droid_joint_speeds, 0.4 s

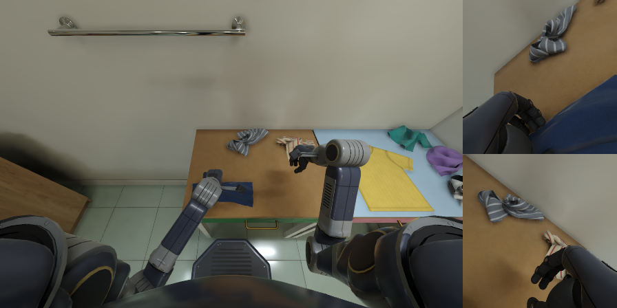R joints 44 16 -33 122 16 -104 -1, 410 -247 933, -11 4 -99, 99 1 -11, 18, tips 15 30 124, 24 63 125, 6 63 126, -10 41 66, -21 39 60. L joints -12 -6 -22 112 -23 -75 34, 381 56 816, 0 0 -100, -100 -1 0, 37, tips 15 -20 124, 21 -71 125, 4 -72 125, -13 -71 122, -28 -70 109. Torso joints 596. Base. Head 0 54. Camera 105 -1 1447, 58 0 -81, 0 -100 0

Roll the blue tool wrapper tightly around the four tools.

[0.00, 0.00, 0.00, 0.00, 0.00, 0.00, 0.00, 0.81, 0.000, 0.000, 0.000, 0.000, 0.000, 0.000, 0.000, 0.000, 0.000, 0.000, 0.000, 0.000, 0.000, 0.000, 0.000, 0.01, 0.13, 0.00, 0.09, 0.06, -0.19, -0.07, 0.69, 0.000, -0.003, 0.000, 0.000, 0.005, 0.000, 0.000, 0.006, 0.000, 0.000, 0.005, 0.000, 0.000, 0.003, 0.000, 0.000, 0.000, 0.000, 0.000, 0.00, 0.00]
